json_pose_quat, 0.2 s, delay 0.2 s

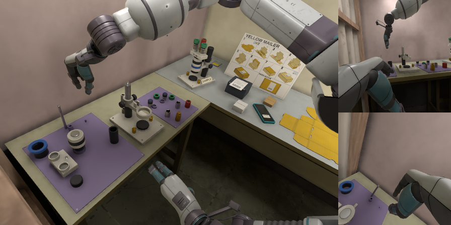R 878 -71 207, 3 -1 -100, 99 -14 3, 13, tips 22 34 154, 23 81 155, 8 54 93. L 458 18 30, 32 -60 -73, -89 9 -46, 119, tips 21 14 152, 30 -130 154, 6 -130 154. Base. Camera 402 366 636, 22 -72 -65, -91 -39 13
{"right": {"position": [0.878, -0.071, 0.207], "rotation": [0.013, 0.755, 0.656, 0.010], "gripper": 0.013, "thumb": [0.022, 0.034, 0.154], "index": [0.023, 0.081, 0.155], "middle": [0.008, 0.054, 0.093]}, "left": {"position": [0.458, 0.018, 0.030], "rotation": [0.062, 0.572, -0.735, 0.359], "gripper": 0.119, "thumb": [0.021, 0.014, 0.152], "index": [0.030, -0.130, 0.154], "middle": [0.006, -0.130, 0.154]}, "base": [0.000, 0.000, 0.000]}

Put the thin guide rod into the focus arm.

{"right": {"position": [0.909, -0.047, 0.198], "rotation": [0.013, 0.644, 0.764, 0.017], "thumb": [0.022, 0.035, 0.153], "index": [0.023, 0.082, 0.155]}, "left": {"position": [0.458, 0.018, 0.031], "thumb": [0.021, 0.013, 0.152]}}
